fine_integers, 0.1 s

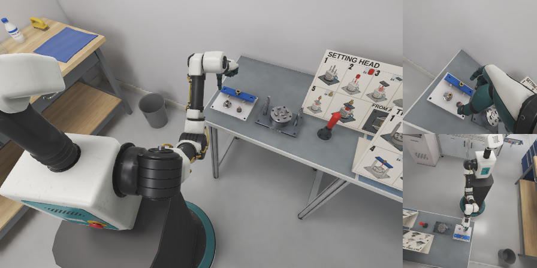R 585 -280 211, 7 -2 -100, 95 -31 7, 53, tips 15 -2 125, 15 89 124, 6 44 75, -10 40 66, -21 39 60. Base. Camera -174 -346 928, 53 15 -83, 15 -99 -8
58517,-27986,21142,24977,18042,648,5348,1532,-225,12467,1503,8863,12369,605,4382,7459,-1035,3993,6629,-2129,3901,5984,0,0,0

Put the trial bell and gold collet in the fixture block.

59225,-28388,17026,24612,17281,1375,3978,1531,750,11914,1602,7737,10770,615,4344,7486,-1038,3974,6695,-2087,3896,5973,0,1,2
